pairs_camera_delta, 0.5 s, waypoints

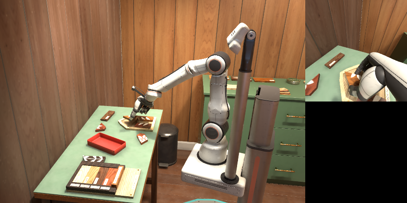R -133 93 1816, -52 80 30, 5 -32 95, 27, tips 22 33 177, 21 99 178, 9 64 89, -14 61 79, -31 59 72. Base. Camera 874, 1 -92 -40

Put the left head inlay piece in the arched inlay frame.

position x=-7 y=+20 z=-14 rotation rx=-0.4 ry=+3.6 rz=+5.7 grip=-15 thumb thumb_x=+1 thumb_y=+12 thumb_z=-2 index index_x=+2 index_y=-12 index_z=-2 middle middle_x=+0 middle_y=+0 middle_z=+0 ring ring_x=+0 ring_y=+0 ring_z=+0 little little_x=+1 little_y=+0 little_z=+0 | base forward=+0 left=+0 turn_left=+0.0
